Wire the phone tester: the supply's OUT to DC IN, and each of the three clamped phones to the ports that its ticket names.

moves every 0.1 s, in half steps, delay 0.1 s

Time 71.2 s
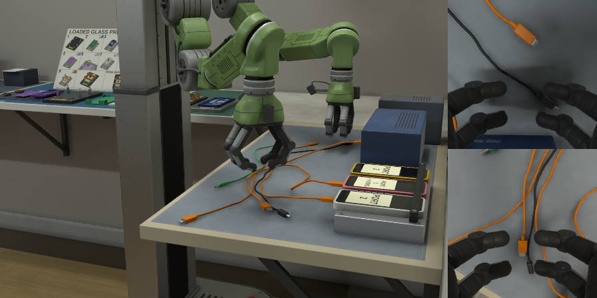C515 R512576517499600501594500534024t518480631i518520631m482520631r482480631e482535585 L573586617500600500538500593032t518526631i518478631m482478631r482522631e526525679

Lt500497499i500502499m500502499r500498499
Lt500494498i500508496m500508496r500492496
L499498503500496500500t500497500i500503500m500502500r500497500
L502500503500484500500t500496501
L503500505500468500500t500501501m500499502r500501502
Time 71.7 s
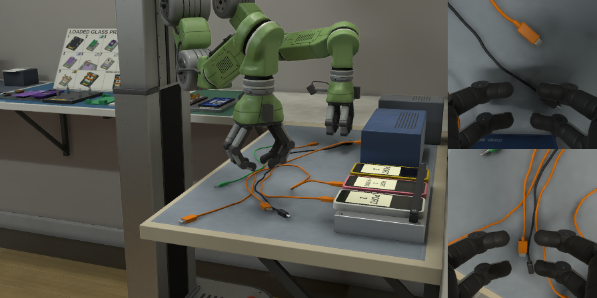C515 R512576518499600501594500534024t518480631i518520631m482520631r482480631e482535585 L573586618500600500534500594021t518520630i518483630m482482630r482517630e526525679

L504500509500452500500t500498499i500505498m500505498r500495498
L506500513500438500500t500499500i500501500m500501500r500499500
L507504514500432500500i500499500m500499500r500501500
L508502512499430498500t500499501
L506502513500432500500i500498501m500498501
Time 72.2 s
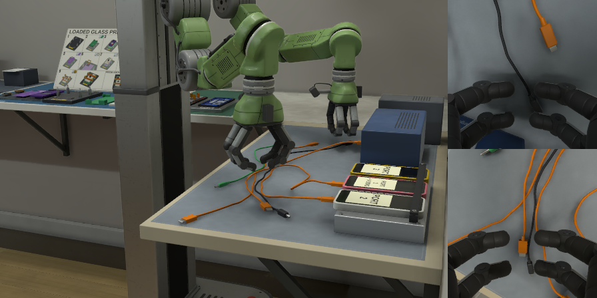C515 R512576518499600501594500534024t518480631i518520631m482520631r482480631e482535585 L575587620500600500481500598020t518519630i518483630m482483630r482517630e526527680

L505500511500436500500
L504502509500448500500
L505500507500464500500
L502500506500482500500
hold
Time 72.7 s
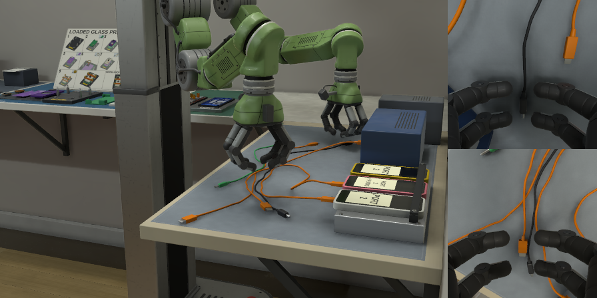C515 R512576518499600501594500534024t518480631i518520631m482520631r482480631e482535585 L576587621500600500445500583020t518518631i518482631m482482631r482518630e527528680

hold
hold
L501518504500502500500
L503536508500504500500
L503542508
L502532503
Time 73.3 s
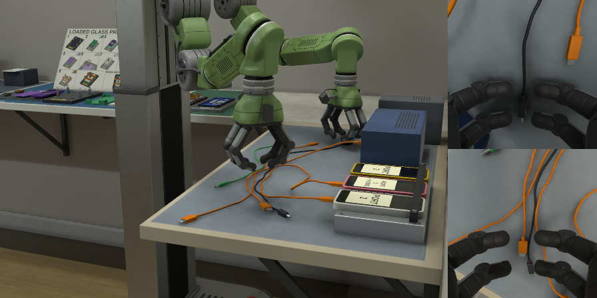C515 R512576518499600501594500534024t518480631i518520631m482520631r482480631e482535585 L577592622499600500446499584020t518518631i518482631m482482631r482518630e527529681

L501518502499500498500
hold
hold
Lt500497500i500502500m500503500r500498500
Lt500495500i500505500m500505500r500496500
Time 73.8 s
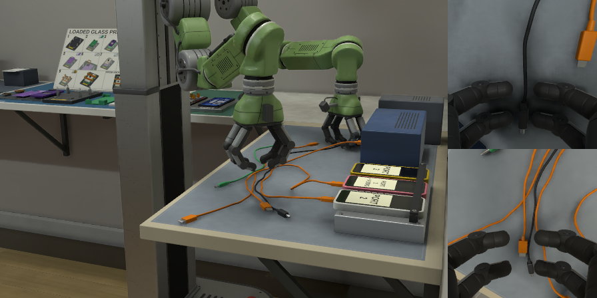C515 R512576518500600501594500534024t518480631i518520631m482520631r482480631e482535585 L577595622500600500446500584019t518518630i518482630m482482630r482518630e527530681

hold
Lt500496500i500505500m500505500r500496500
Li500504500m500505500r500496500
Lt500497501i500504501r500496501
Li500504500m500499500r500501500
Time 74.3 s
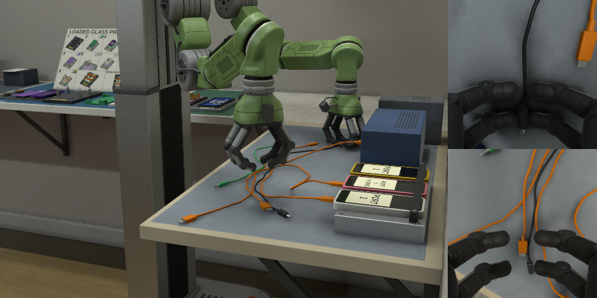C515 R512576518499600501594500534024t518480631i518520631m482520631r482480631e482535585 L577595622500600500446500584007t518512630i518489630m482488630r482513630e527530681

Lt500497500i500505500m500499500r500501500
Lt500496500i500505500
Lt500496500i500505500
Lt500496500i500505500
Lt500496500i500505500
